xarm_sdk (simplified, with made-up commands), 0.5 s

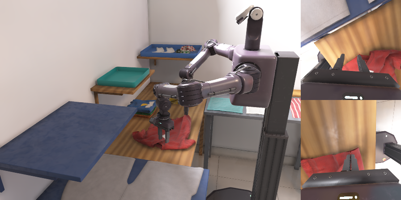R 412 -234 844, 0 0 -100, -100 6 0, 2. L 461 209 891, 0 0 -100, 86 -51 0, 40. Base. Camera 161 1365 1624, 28 -88 -39, -96 -29 -3
right.set_servo_cartesian([411.9, -234.4, 843.6, 180.0, -0.2, -93.3])
right.set_gripper_position(17)
left.set_servo_cartesian([460.8, 208.5, 891.0, -179.9, -0.2, 59.6])
left.set_gripper_position(307)
base.move(0.0, 0.0, 0.0)

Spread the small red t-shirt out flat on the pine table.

right.set_servo_cartesian([447.4, -237.5, 822.1, 180.0, -0.2, -93.2])
right.set_gripper_position(0)
left.set_servo_cartesian([460.9, 208.5, 890.9, -179.9, -0.2, 59.6])
base.move(-0.2, 0.2, 0.0)
